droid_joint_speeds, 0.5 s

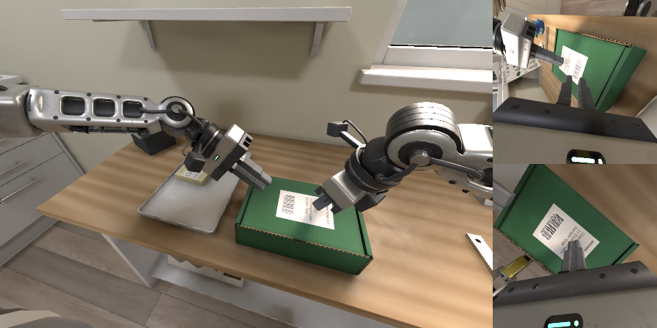R joints 82 33 -77 116 -102 81 25, 410 -25 96, 20 31 -93, 84 -55 0, 0. L joints 106 63 -113 118 -44 38 -147, 397 97 127, 7 -81 -59, -5 59 -81, 12. Torso joints 276. Base. Head 20 39. Camera 121 30 400, 73 27 -62, 35 -94 0

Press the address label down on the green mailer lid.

[0.00, -0.22, -0.05, -0.10, -0.08, 0.00, 0.12, 0.97, 0.31, 0.41, 0.07, -0.14, 0.08, 0.72, -0.08, 0.53, 0.002, 0.000, 0.000, 0.000, 0.00, 0.00]
